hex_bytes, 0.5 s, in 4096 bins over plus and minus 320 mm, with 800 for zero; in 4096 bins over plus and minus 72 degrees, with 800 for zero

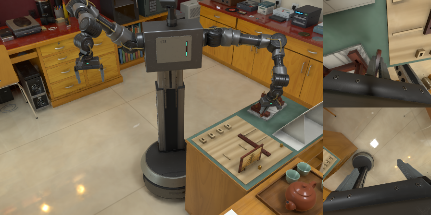R -389 788 1330, 0 100 0, -99 0 -11, 110. L 632 1221 1588, -19 96 20, -97 -15 -21, 9. Base. Camera 1332, -2 59 81, 100 3 0

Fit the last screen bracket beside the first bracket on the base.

8008008008008008000006BF66183E7D174350CFFA800800800
